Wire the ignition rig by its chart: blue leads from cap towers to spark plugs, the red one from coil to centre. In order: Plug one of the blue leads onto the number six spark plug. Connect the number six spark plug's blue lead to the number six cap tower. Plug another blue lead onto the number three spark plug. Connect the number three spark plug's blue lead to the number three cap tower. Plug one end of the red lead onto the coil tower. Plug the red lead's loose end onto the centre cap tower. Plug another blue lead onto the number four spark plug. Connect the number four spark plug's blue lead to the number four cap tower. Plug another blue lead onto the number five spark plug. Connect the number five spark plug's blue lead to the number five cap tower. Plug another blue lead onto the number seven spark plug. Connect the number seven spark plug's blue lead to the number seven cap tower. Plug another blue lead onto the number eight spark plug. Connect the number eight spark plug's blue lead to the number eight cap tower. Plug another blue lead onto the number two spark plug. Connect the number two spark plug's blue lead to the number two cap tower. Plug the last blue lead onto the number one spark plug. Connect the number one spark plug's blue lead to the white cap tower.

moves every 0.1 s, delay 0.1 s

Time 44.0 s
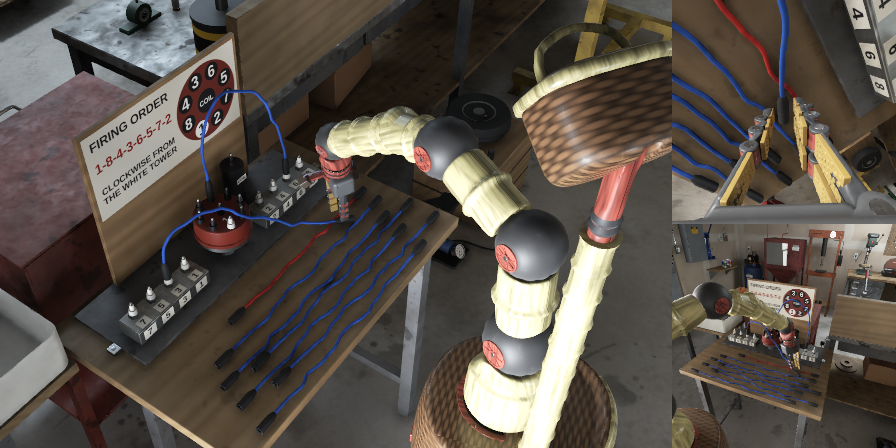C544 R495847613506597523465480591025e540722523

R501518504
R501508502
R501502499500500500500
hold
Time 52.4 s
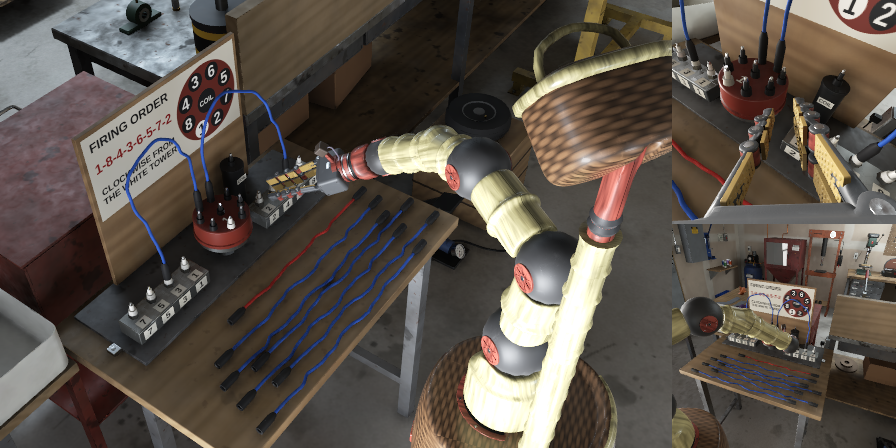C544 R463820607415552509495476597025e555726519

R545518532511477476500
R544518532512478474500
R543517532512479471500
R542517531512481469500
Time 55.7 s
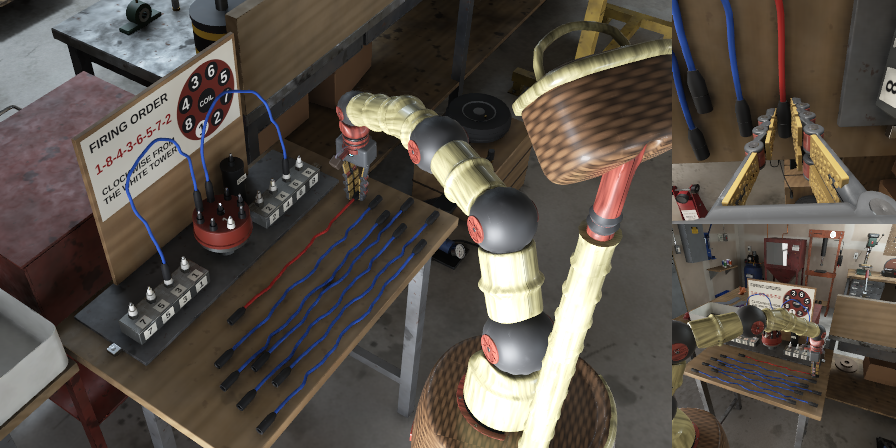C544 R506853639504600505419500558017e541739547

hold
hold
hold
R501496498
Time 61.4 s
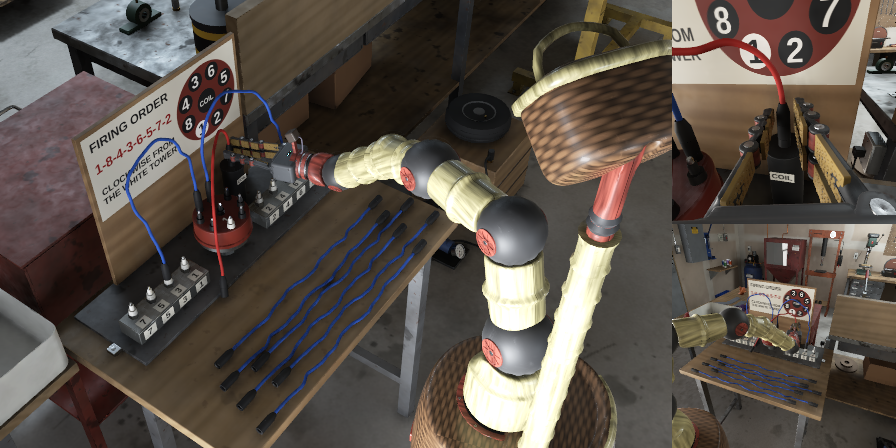C544 R432814633409509540541501591025e537742533

R514493493
R528488487
R542483480
R544486468497500499500
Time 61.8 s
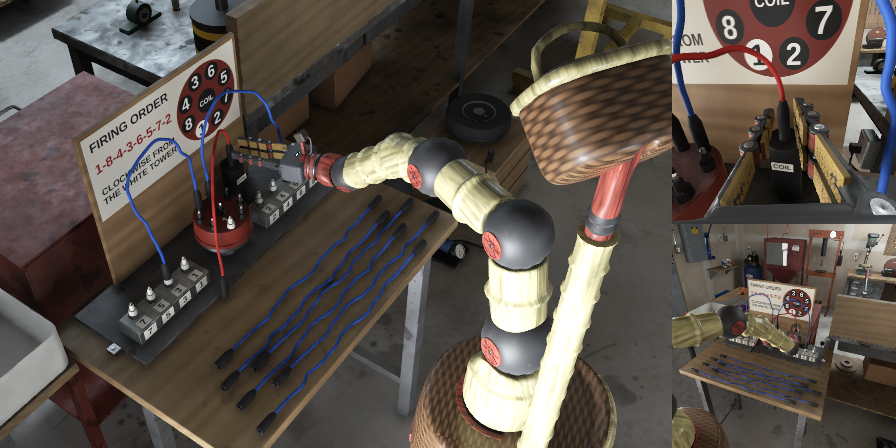C544 R442811629409509541541501591025e543736529

R537496455492499498500
R522509443487499497500
R509519438484499497500
R500524436483498496500
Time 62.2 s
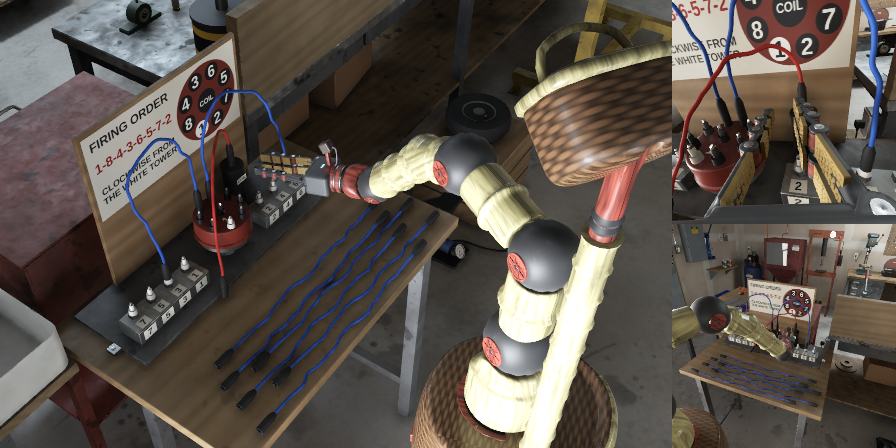C544 R452814605410520538541516590025e550726516

R497526436483498495500
R498525436483498495500
R498525435484498495500
R498525435484497495500
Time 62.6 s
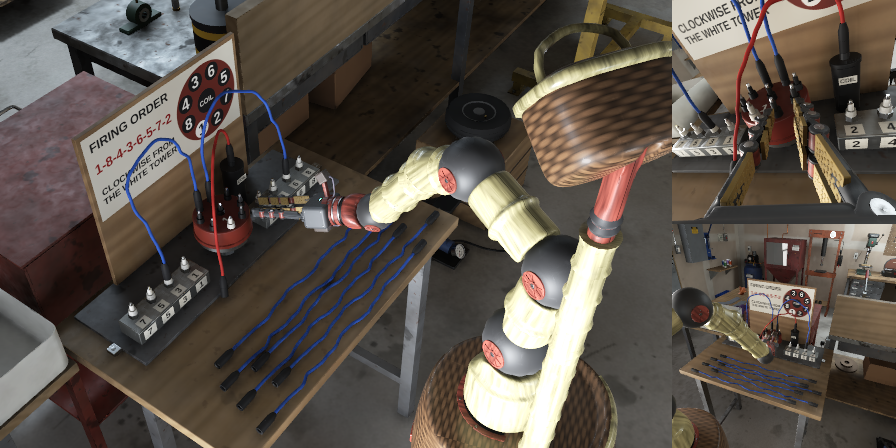C544 R451824583411532532541531586025e550720506

R498525435485496494500
R494527440486496494500
R487532449488497494500
R482532466491498496500
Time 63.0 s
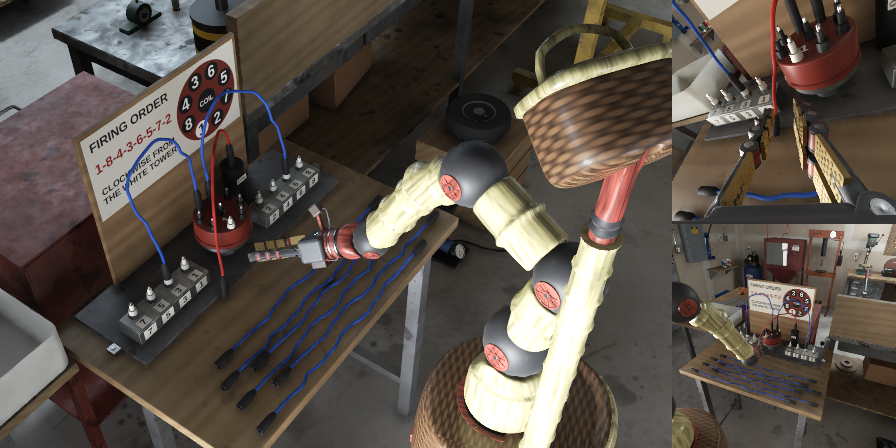C544 R448837558413545520542545579025e548718501

R481527484
R486515497
R494505500500499500500
hold
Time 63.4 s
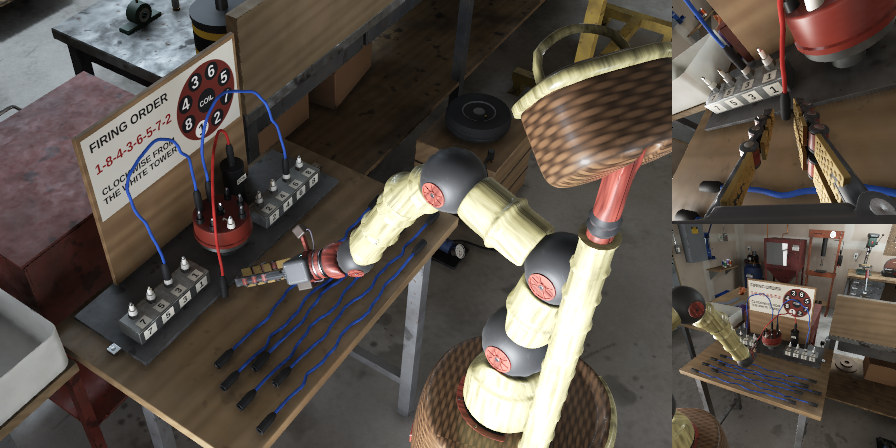C544 R443843556413546518541546579025e542722503

hold
hold
hold
hold
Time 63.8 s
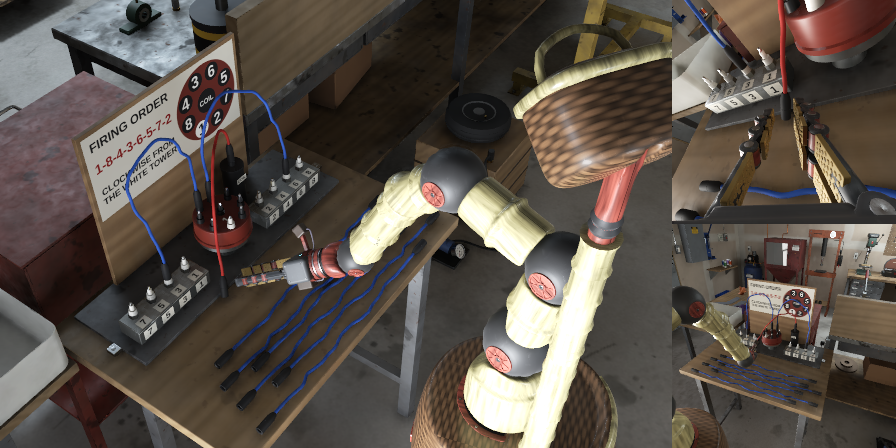C544 R443843556413546518541546579025e542722503

R501499500
R501499500
hold
R500498500
hold
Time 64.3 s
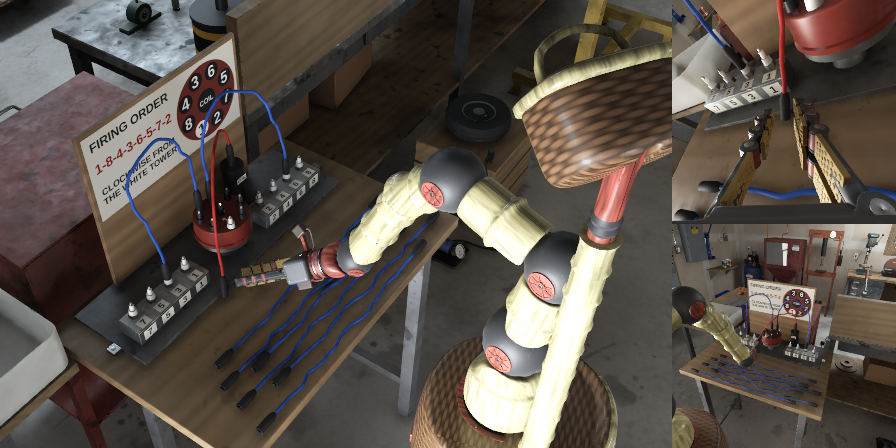C544 R443843556413546518541546579025e542722503

hold
R494503501
R487507503499500500500
R480511505
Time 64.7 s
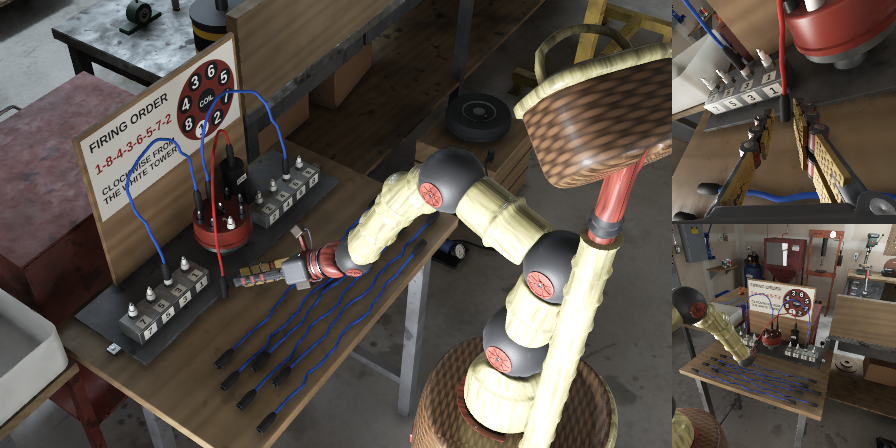C544 R440845557413546518541547578025e540724505

R478512506499501500500
R480510505
R485507503
R492502501500500500500
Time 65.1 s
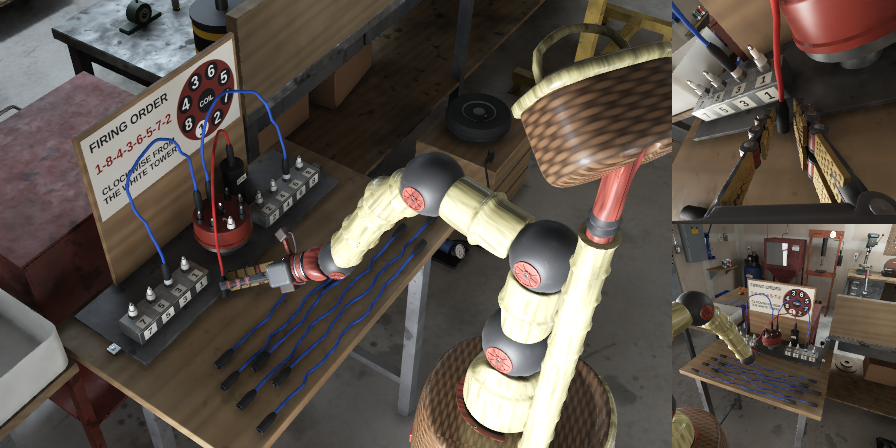C544 R432850559413547518542547578025e534729508

hold
hold
hold
R499499500500500500475
hold
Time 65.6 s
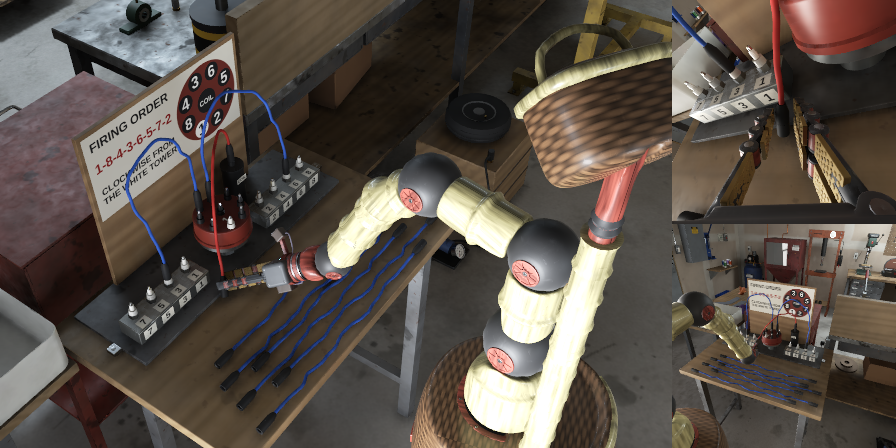C544 R432850559414547518542547578025e533729508

hold
hold
hold
hold
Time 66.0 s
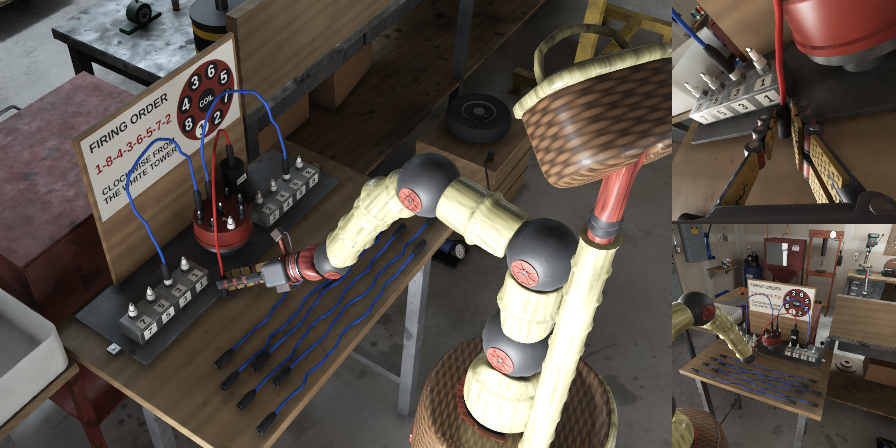C544 R431850559414547518542547578017e533729508

hold
hold
hold
hold
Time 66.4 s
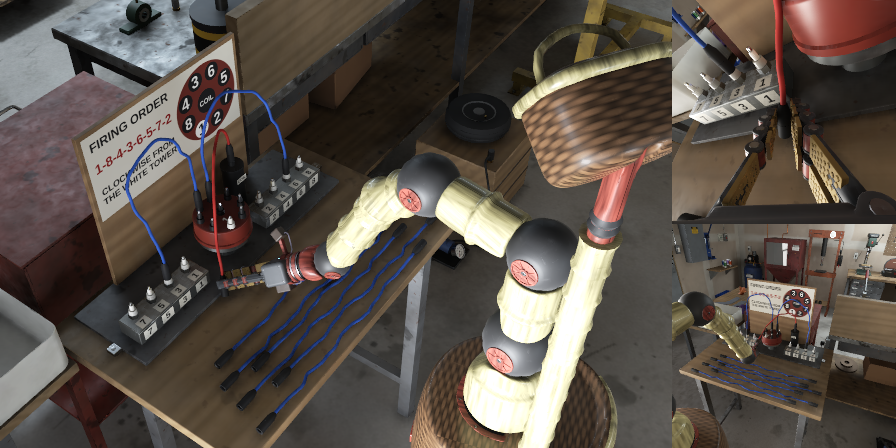C544 R431850559413547518542547578016e533729508

R501494499
R501484499
R501467500
R501451503502499501500
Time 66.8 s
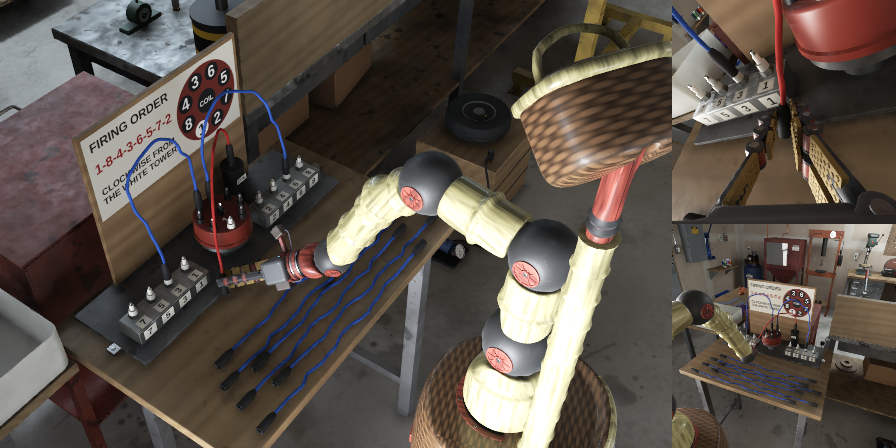C544 R431845559414547518542547578016e535725506

R502440508505498503500
R502436515509497504500
R502437522512497505500
R502438527516496506500
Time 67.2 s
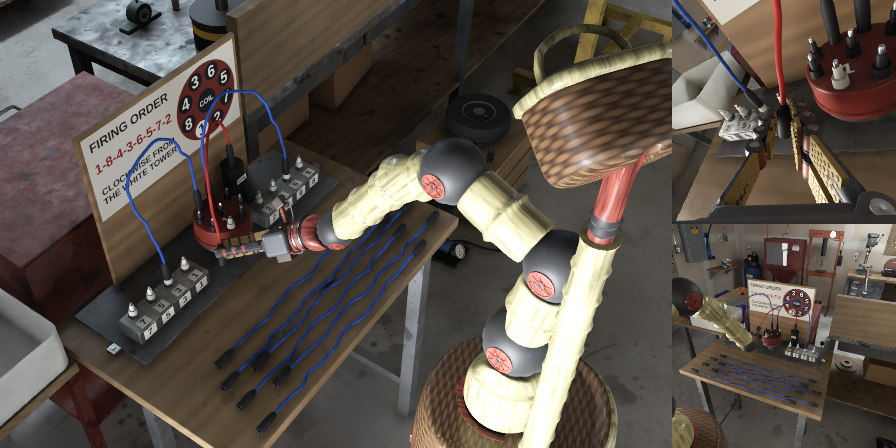C544 R432817566410539520536538585016e543714501

R503444534519495506500
R504451541522494505500
R502468548523494504500
R498489551523493502500
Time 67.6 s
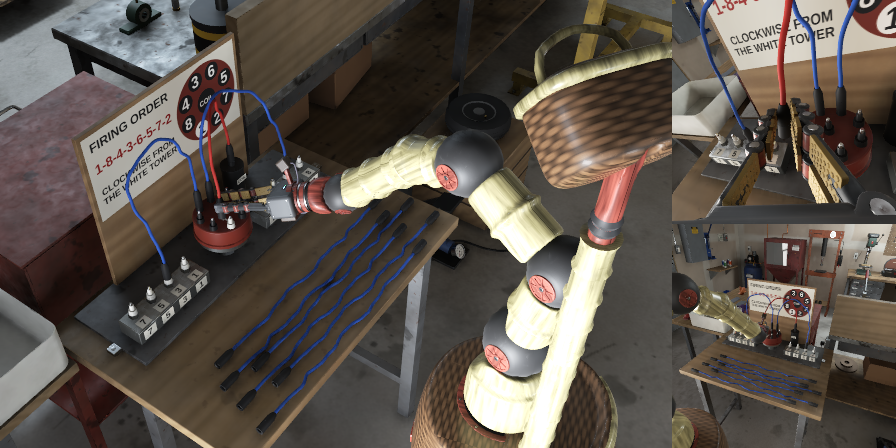C544 R432801581407529522528516595016e547713504

R494508542518495501500
R490515525510498501500
R491513508504500501500
R495505499
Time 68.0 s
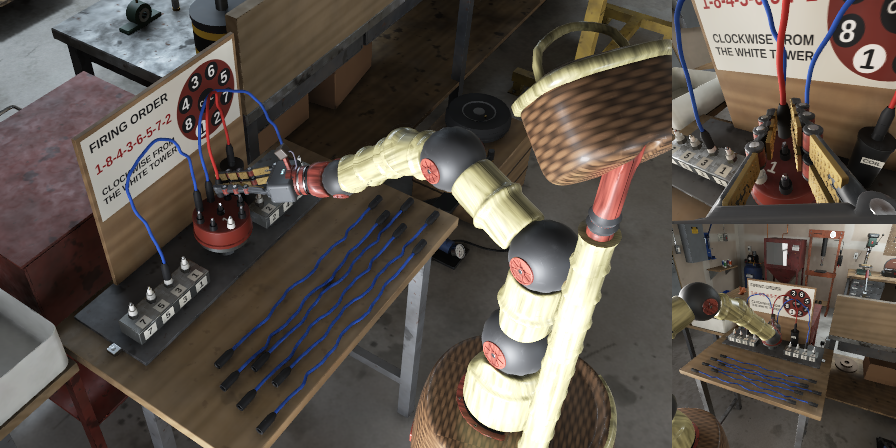C544 R429807593405524522522500597016e542721514

hold
hold
hold
R501505499500499501500
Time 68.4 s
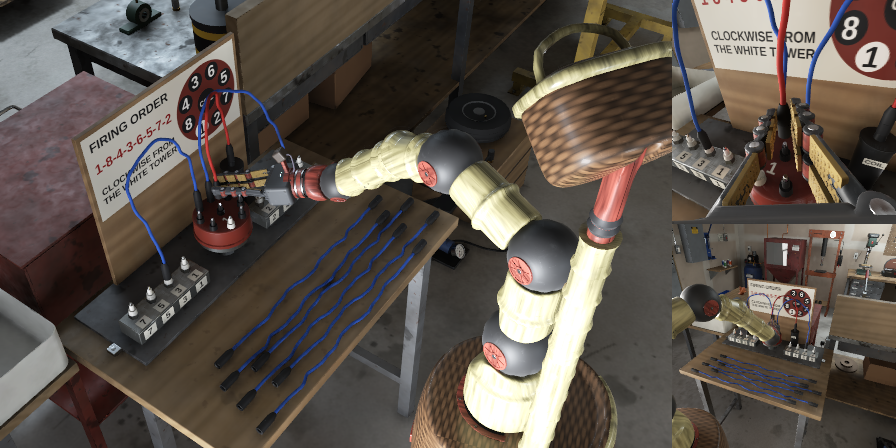C544 R429807593405524522523500597016e542721514

R501511498500499502500
R501516498
R501515499
R501514499
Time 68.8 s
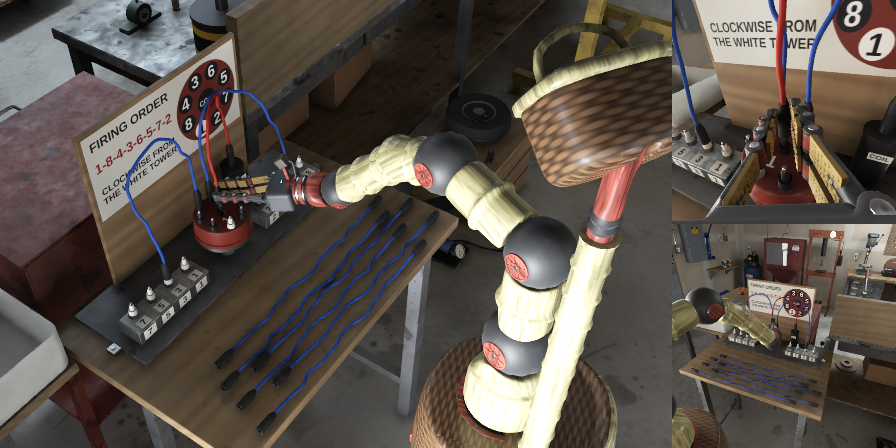C544 R429813593405522521522500598016e540725516

R501515498
R502519497499500498500
R503524497499500495500
R504527496498500493500
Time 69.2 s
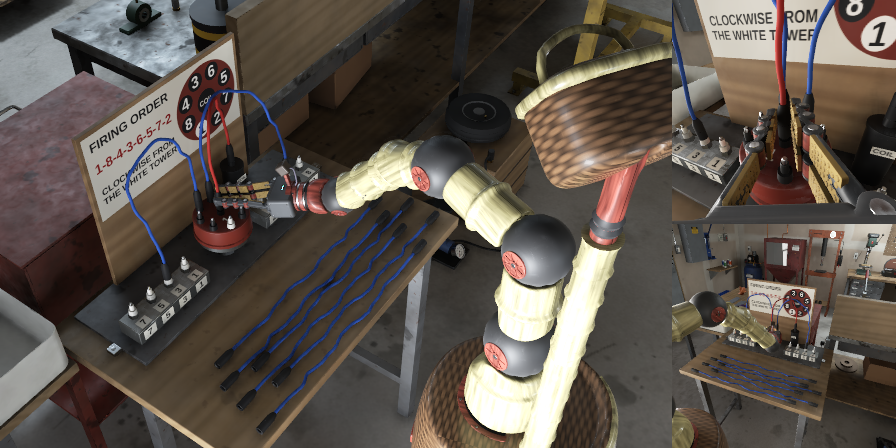C544 R429815593404521521521499598016e539728518

R504532496
R505532495497501493500
R505527496
R504520496497500494500
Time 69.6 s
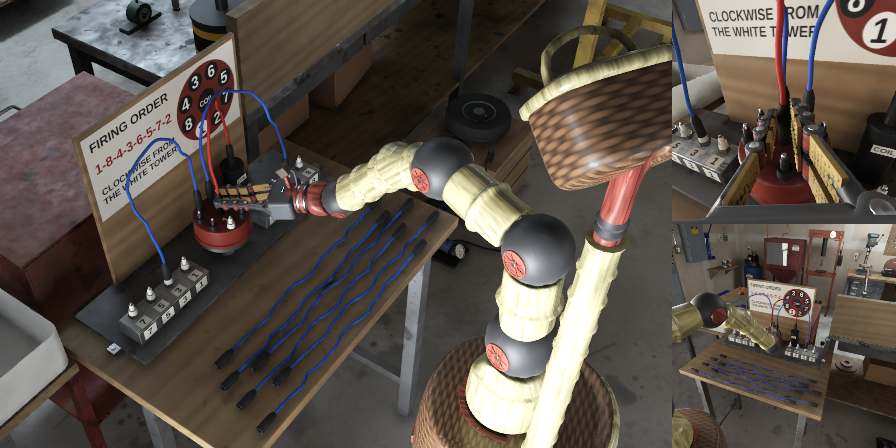C544 R429816593405521521522499598016e538729519

R503512497498500496500
R502503498498500497500
R501496499499500498500
R501495499499500499500
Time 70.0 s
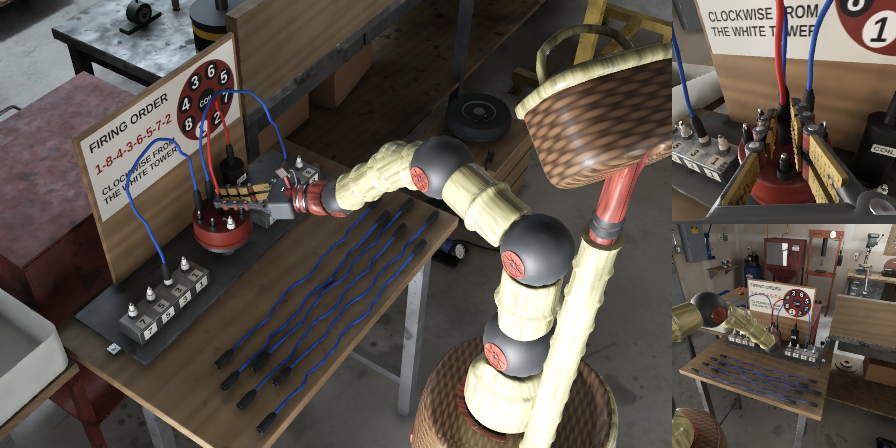C544 R429816593405522521522500598016e539727518

hold
hold
R502495499500500500510
R501495498500500500509
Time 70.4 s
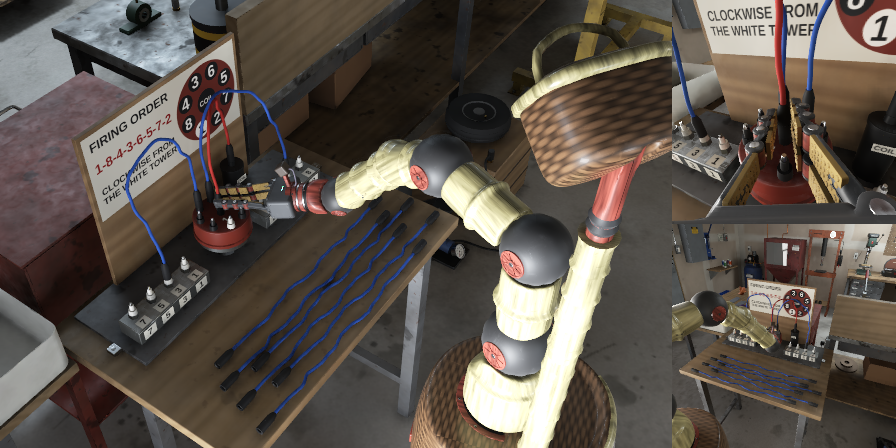C544 R429816593405522521521501598016e539727518

hold
hold
hold
R501500499
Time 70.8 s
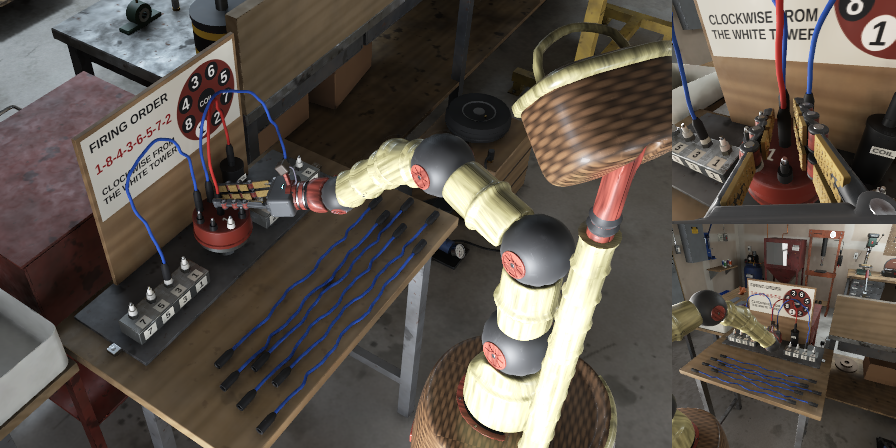C544 R429815593405522521522500598025e540726517

R501498499
R507491498
R516484495
R534481492e521487487
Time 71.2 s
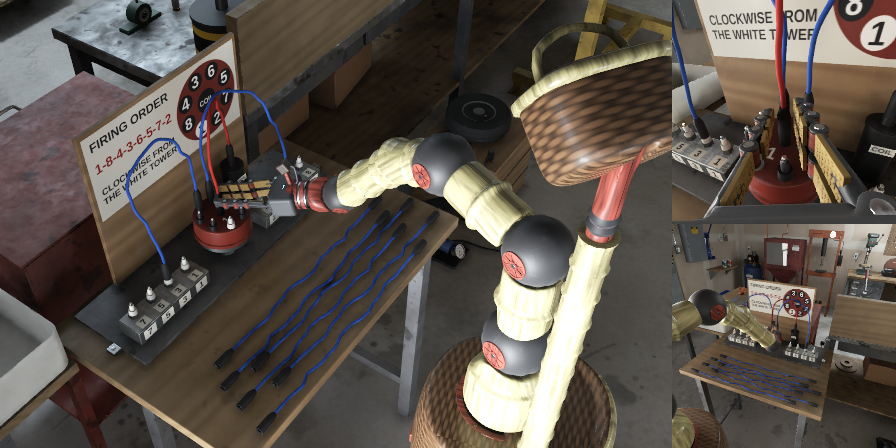C544 R431813592405522521522501598025e542724516

R552487490501499499500e528487485
R563496497503494495500
R563504508505489491500
R558515521508484485500
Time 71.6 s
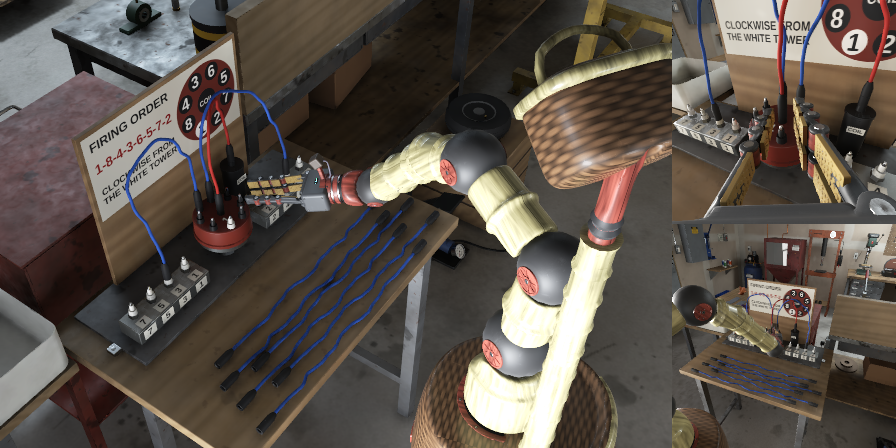C544 R457811592405529513512494599025e553718513

R553522528511480481500
R550523532513478477500
R549523531514478474500
R548521529515479472500
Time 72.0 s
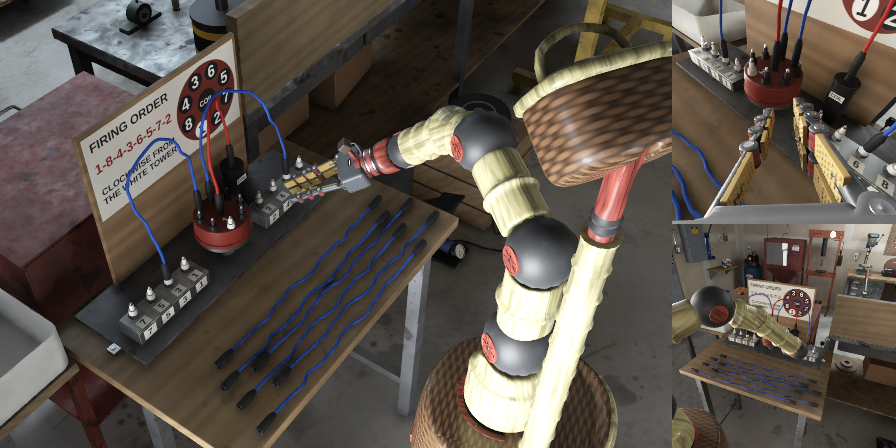C544 R474819603415552496483480596025e557718526

R548520529515480471500
R547520529515481469500
R546520530515482468500
R545519529515482467500
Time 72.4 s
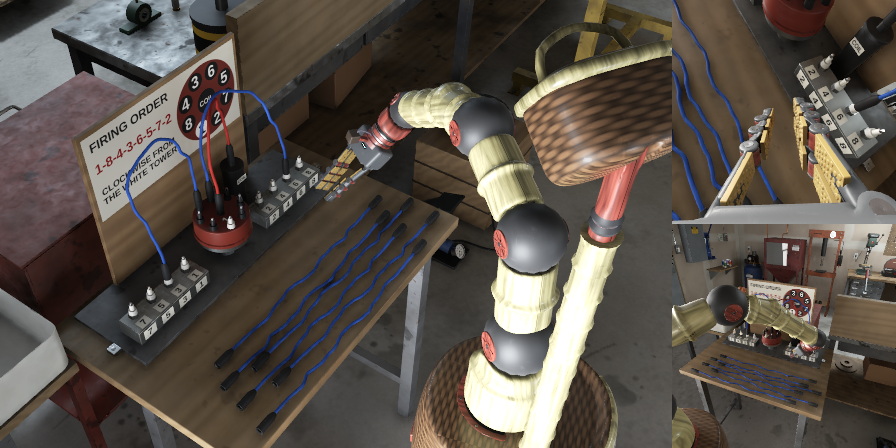C544 R495829616450586490445477580025e556718533

R545519529515483466500
R544517528514484466500
R541515527513485468500
R532511522510488475500
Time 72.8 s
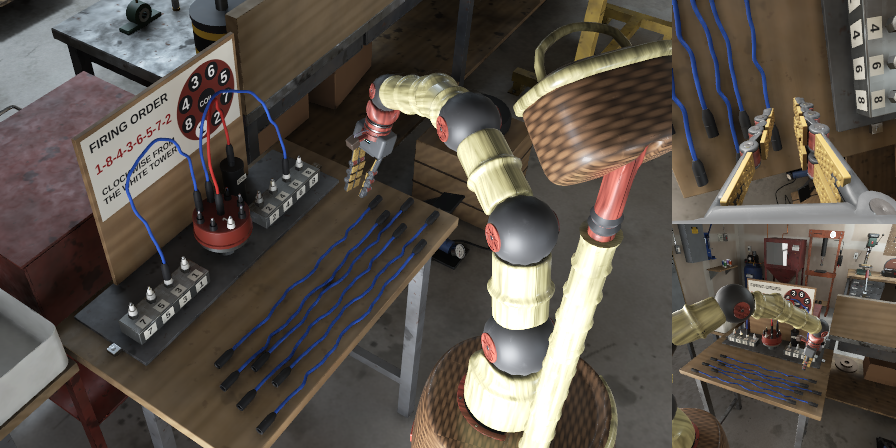C544 R512837627492600500422494563025e550720537

R522507515508492482500
R512503507505496490500
Re495509502
hold
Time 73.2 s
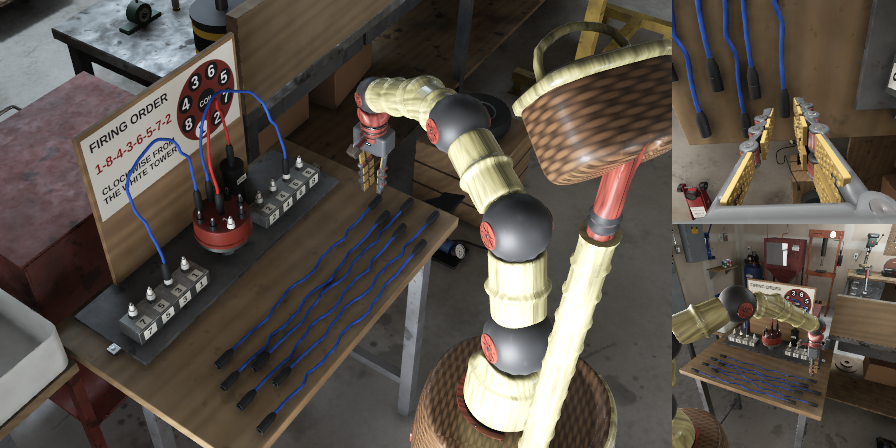C544 R516838630504600505419500558025e548721538

hold
R500498500
R501503500500499500500
R501511500
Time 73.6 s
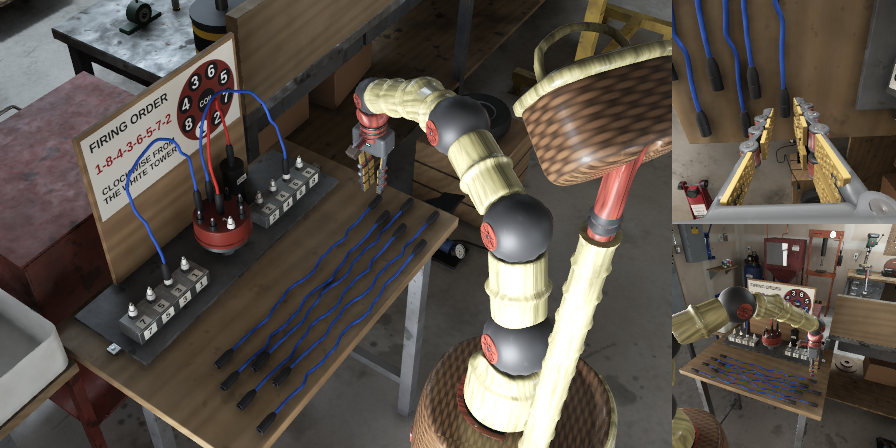C544 R516839630504600505418500558025e548722538

R501521499
R500528499
R501528500501499500500
R501522500
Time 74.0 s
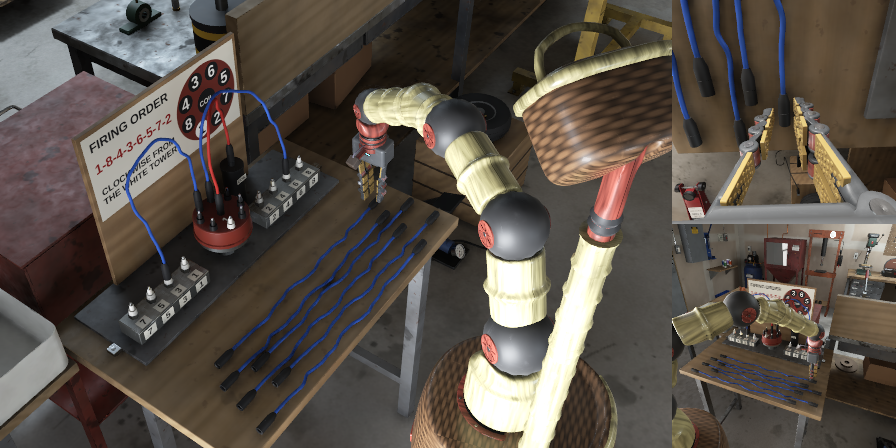C544 R516849631504600505418501557025e546727542

R501514499
R501505499
hold
hold
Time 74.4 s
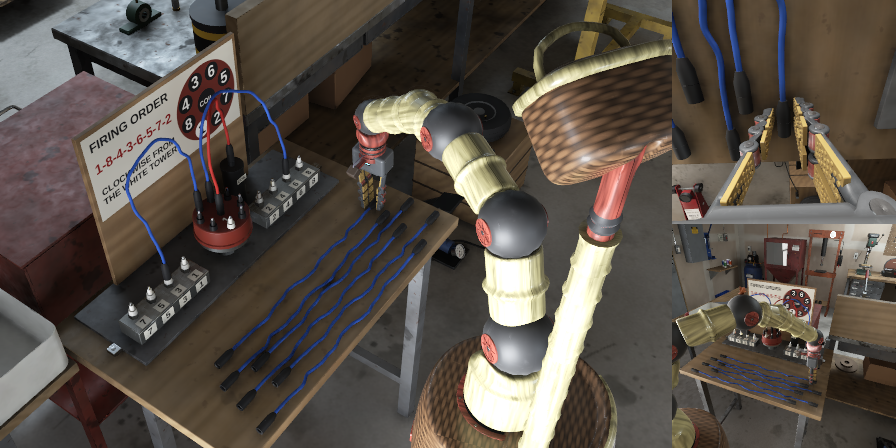C544 R517853631504600506418500557025e546729543

hold
hold
hold
R501498498
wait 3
R500497499500500500475
hold
